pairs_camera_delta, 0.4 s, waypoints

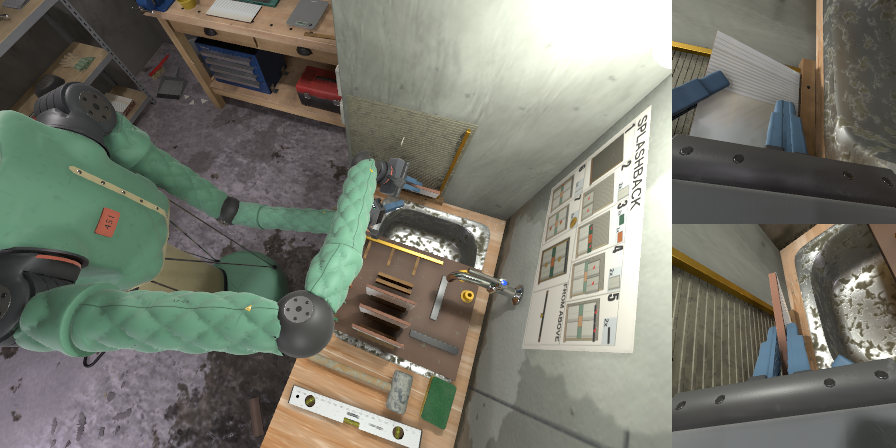R 262 -121 972, 85 23 48, -31 95 8, 9. L 223 -70 1046, 94 -32 14, 0 40 92, 0. Base. Camera 1053, -10 -37 -93

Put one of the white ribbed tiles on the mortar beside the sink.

R: position x=+2 y=-1 z=+3 rotation rx=+0.1 ry=+0.6 rz=-0.2 grip=-9 | L: position x=+45 y=-24 z=-3 rotation rx=-0.2 ry=-0.5 rz=-2.1 | base forward=+0 left=+0 turn_left=+0.0
